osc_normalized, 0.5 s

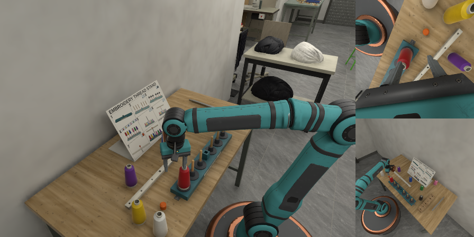R 433 136 184, 0 -1 -100, 77 63 0, 64. Base. Camera 127 733 883, 37 -74 -57, -89 -45 1

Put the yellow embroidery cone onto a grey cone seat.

[0.289, 0.672, -0.081, -0.003, -0.002, -0.001, -0.24, 0.000, 0.000, 0.000]
